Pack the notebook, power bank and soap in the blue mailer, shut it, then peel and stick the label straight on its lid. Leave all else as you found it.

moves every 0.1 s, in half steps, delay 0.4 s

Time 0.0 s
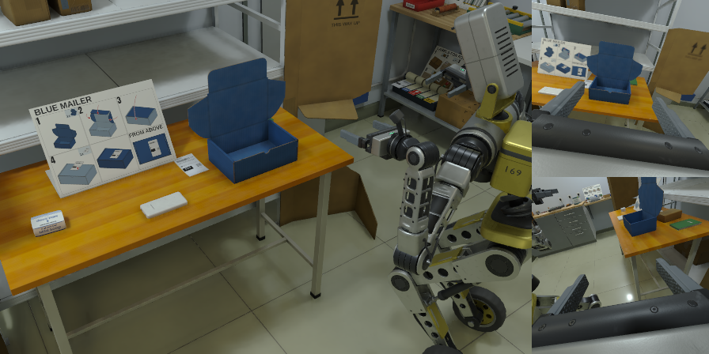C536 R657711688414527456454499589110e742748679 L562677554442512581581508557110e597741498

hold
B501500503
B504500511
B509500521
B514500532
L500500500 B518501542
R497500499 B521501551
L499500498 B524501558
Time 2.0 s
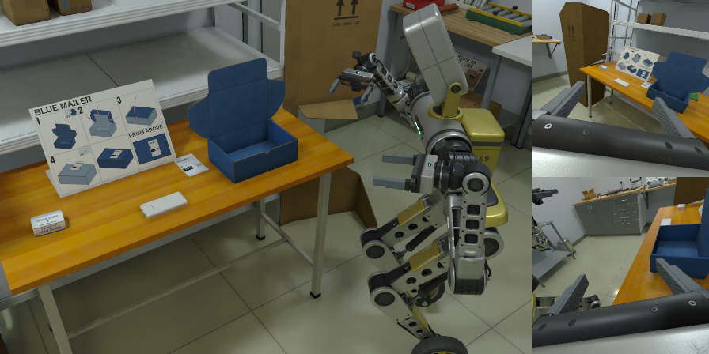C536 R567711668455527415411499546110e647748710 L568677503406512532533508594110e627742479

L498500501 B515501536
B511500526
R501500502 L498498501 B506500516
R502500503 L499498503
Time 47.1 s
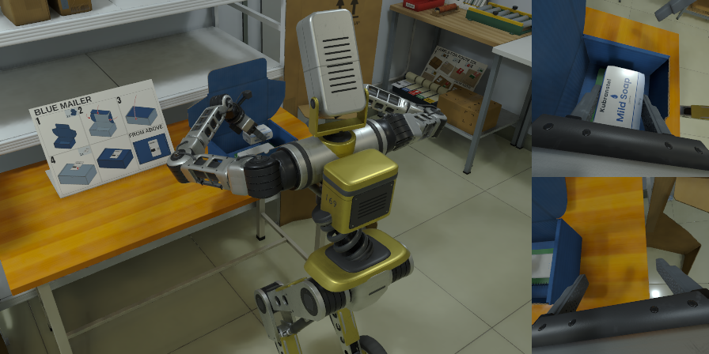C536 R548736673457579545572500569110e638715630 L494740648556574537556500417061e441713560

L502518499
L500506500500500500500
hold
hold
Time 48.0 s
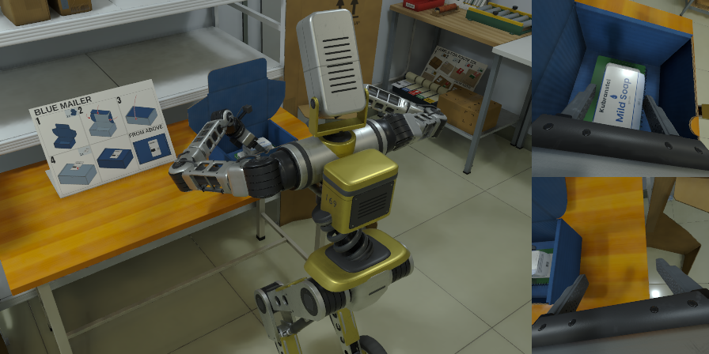C536 R548736673457579545572500569110e638715630 L494751648555574538556500417076e442719558

R475438509499452487484 L444414465507488510492
R473444510497452488500 L430422457508484512500
R473450513498452489491 L426426455506484513492
R470458517501452490500 L426426455506486513500
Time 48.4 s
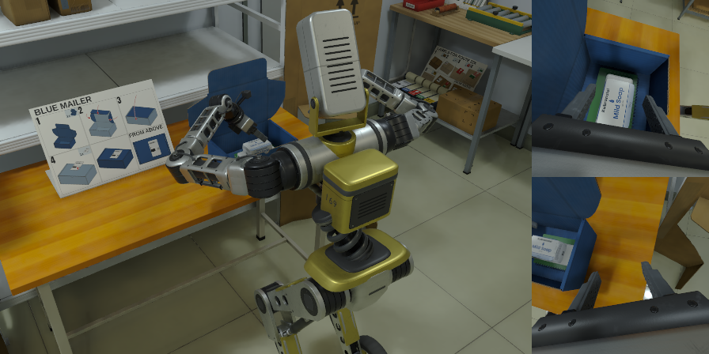C536 R544724675452583530548497587064e629713637 L492734647555574538556500417068e440711560

R465462520503452491497e435452525 L426428455506486513491
R458470527505454492500e441442519 L420430457507484515500
R454476532506454494500e433444515 L414436463505486516494
R449486535506452494500e419450512 L405458478494498513500
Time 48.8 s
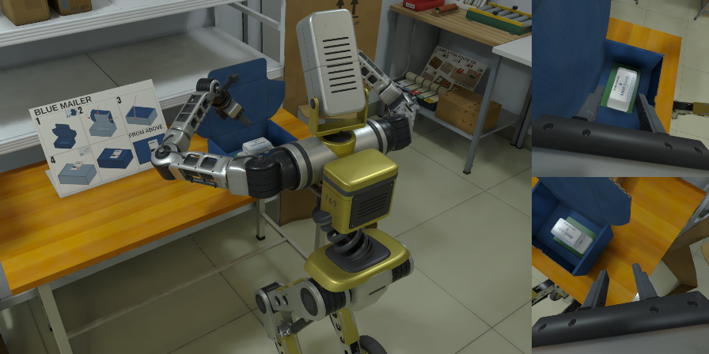C536 R538712678452587510513495599039e615707645 L478716638544576547565510424052e431702549

R448494538507452493496 L400482496482510512496
R453498535507458496500 L404506514473516513500
R462500527505466497500 L415524526470520512500
R480500517503480498500 L434528526476518511500
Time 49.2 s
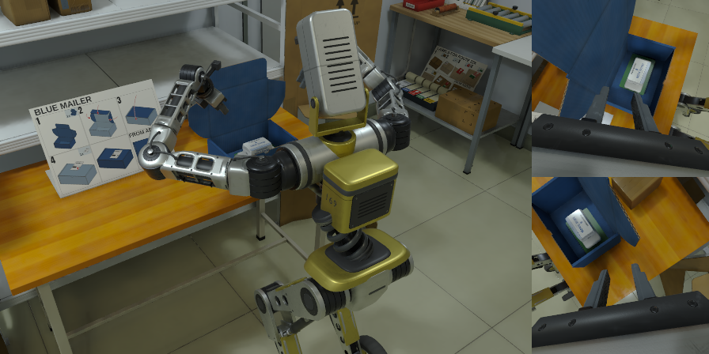C536 R529704683457590496476493597036e600695649 L460700628529578556571521433037e426694538

R494500506 L453522519481514507500
R501500502 L473512510
L492506505497502502500
L498502501
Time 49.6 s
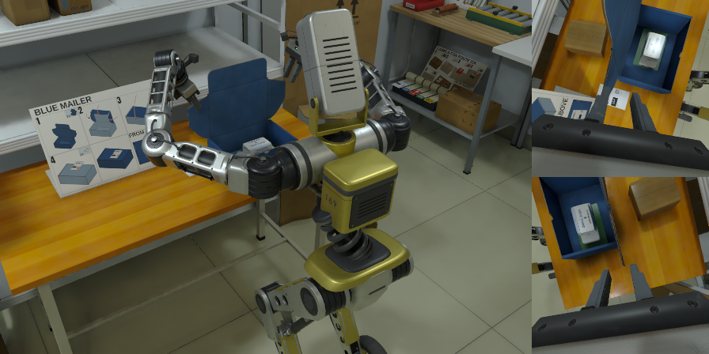C536 R519703690463592486446491584032e580684648 L439700630527589538562514422033e430687547

hold
hold
hold
hold
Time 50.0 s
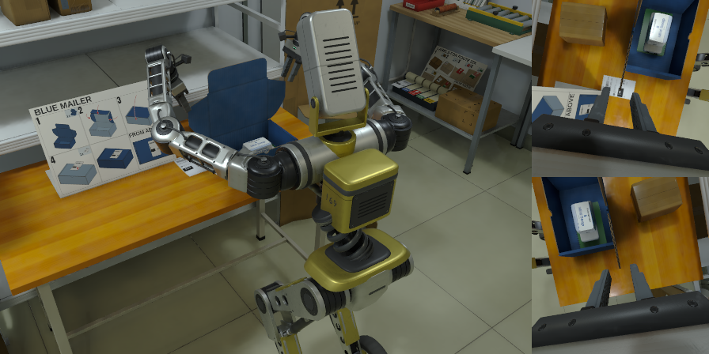C536 R518703691464592485443491582032e578683648 L433703633527592528556508418033e434684554

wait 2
R495514496500500500496 L504516507500500500497
R490530495 L510530512500500500497
R488536496499502498500 L511536514500500500497
R488532496499502498497 L509532511
R493518497 L506518506500500500497
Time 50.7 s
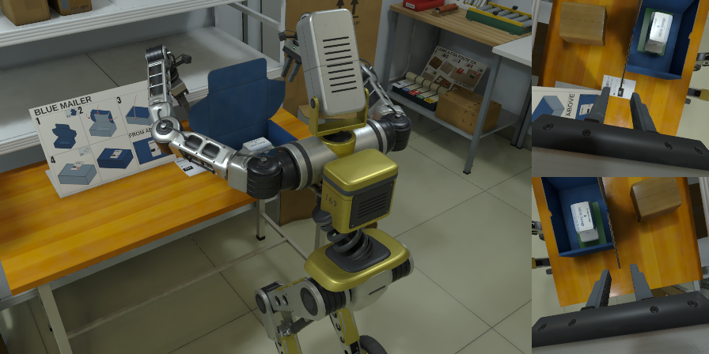C536 R518703691464592486444491582032e578683648 L433703633527592528556509418033e434684554

R497506499501500502497
L500500500500500500497
R500500500500500500497
L500500500500500500497
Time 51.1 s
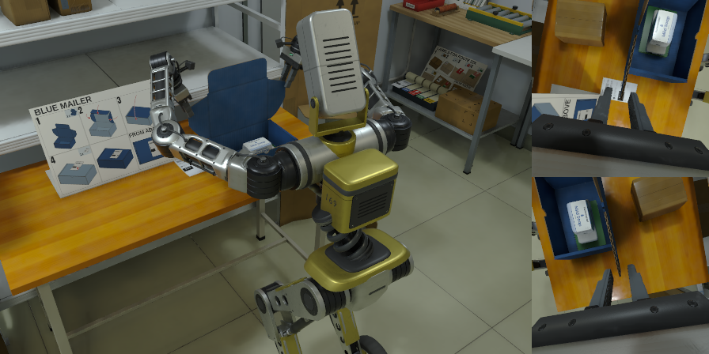C536 R515710690465592486444492583025e579688648 L435710635527592528556509418027e434687555

R500500500500500500497
L500500500500500500497
R502500499500500500497
L500500500500500500497
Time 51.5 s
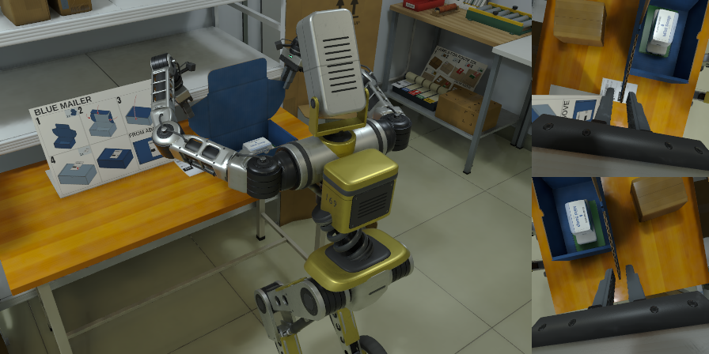C536 R515711690464592486444491583019e579688648 L435711635527592528556509418021e434688555

R500500500500500500497
L500500500500500500497
R500500500500500500497
L500500500500500500497
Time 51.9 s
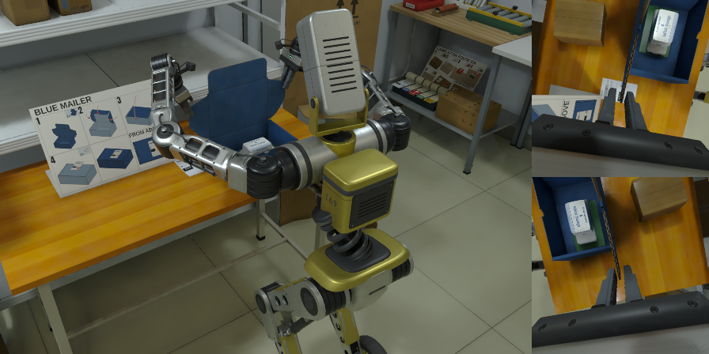C536 R515711690464592486444491583013e580689648 L435711635527592528556509418015e434688555

R500500500500500500497
hold
L498500501501500502497
hold
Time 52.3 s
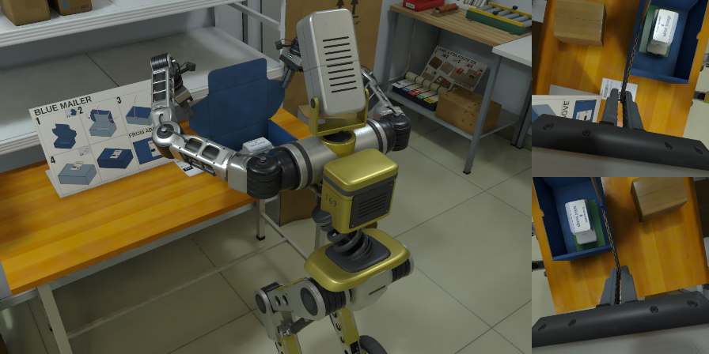C536 R515711690464592486444491583005e580689648 L435711635527592528556509418009e434688555

hold
R498498501500500500506 L500500500500498500506
hold
L500500500501500502500
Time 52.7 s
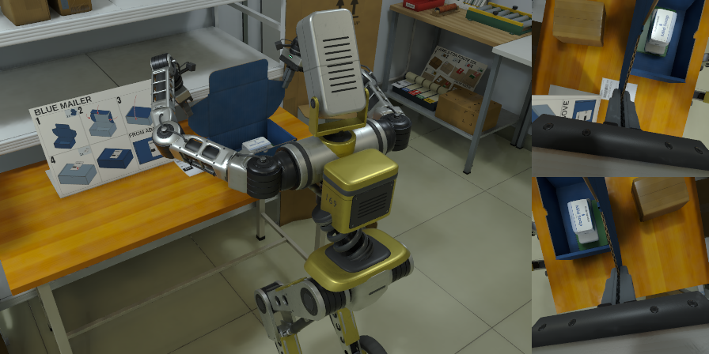C536 R515711689465592485444492583002e579688648 L435711635527592528556509417002e434688555

hold
hold
hold
hold
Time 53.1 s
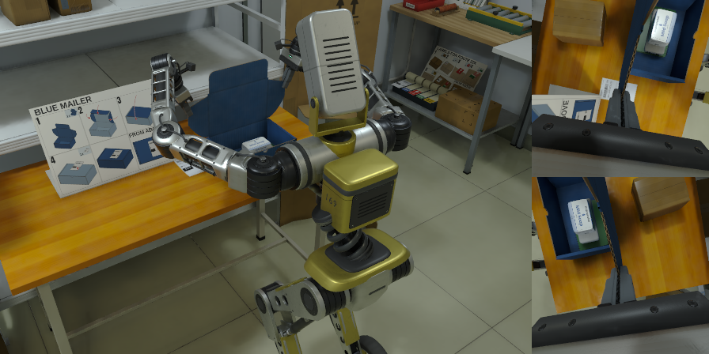C536 R515711690465592485444492583002e579688648 L435711635527592527556508418002e434687555

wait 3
R505496492500512500500 L504500495500488500500
R509496485498526501500 L510500486501474497500
R512498478497538502500 L517498482500462496500
R511498474496546500500 L520498480500454496500
R509498470496548500500 L525500479498452494500
R505498468496550500500 L526500481497450495500
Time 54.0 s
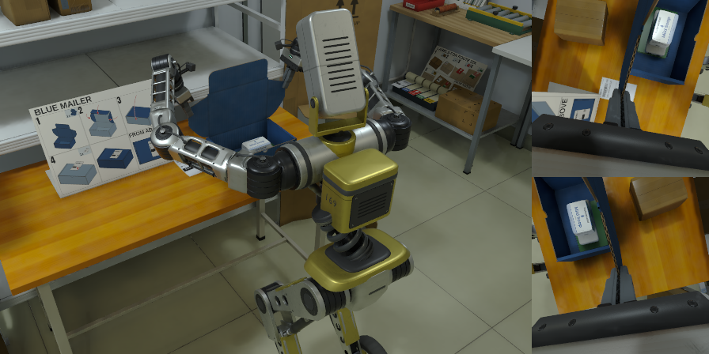C536 R516711689464592487450492586002e580689649 L436711634525592529561508421002e433688554

R503498467493550500500 L528500484497450495500
R500498467493550500500 L530500488497450495500
R496498467494550499500 L531500489497450495500
R493498467494550499500 L533500493498450497500
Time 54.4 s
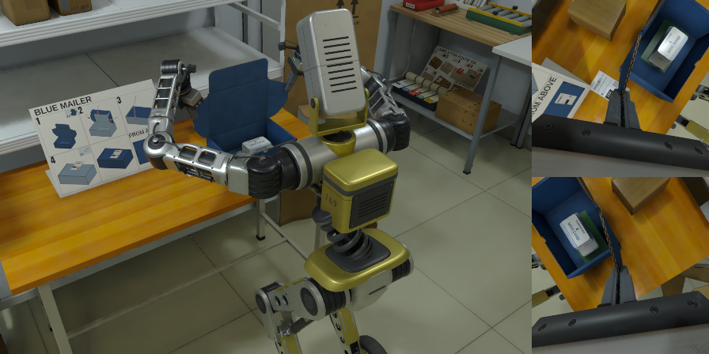C536 R518711684461592496477494597003e591695650 L439711631518592535582506443002e429690545

R493500467497550499500 L534502494498450497500
R489500469497550499500 L534502497498452497500
R487500468498550501500 L533502500500452500500
R485500469502550503500e487488501 L534502502503450501500
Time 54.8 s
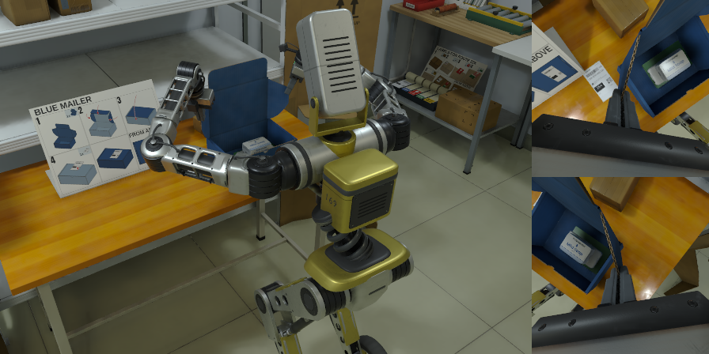C536 R518711676462592509520498598002e596698649 L447711628505592539598502483002e428690542

R483502470503548505500e487484501 L535504503506452501500
R483502470504546507500e487482501 L533506503508454502500
R485506469509544511500e493482500 L534510502512456504500e515490526
R489510469513540513500 L532514498516460506500e511494521
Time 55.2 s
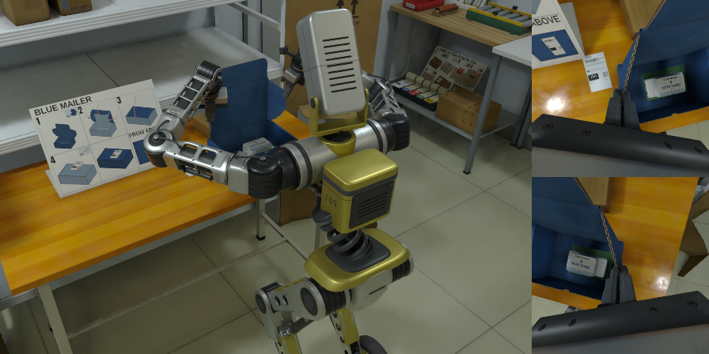C536 R516711669468592522556499583002e595698649 L454711627491592538598501521002e429689546

R496516472515530516500 L528518492520472509500
R504524473519518519500 L525526487524482511500
R510526475525510520500 L521528481526490514500
R512530478525504517500 L518532479525496517500
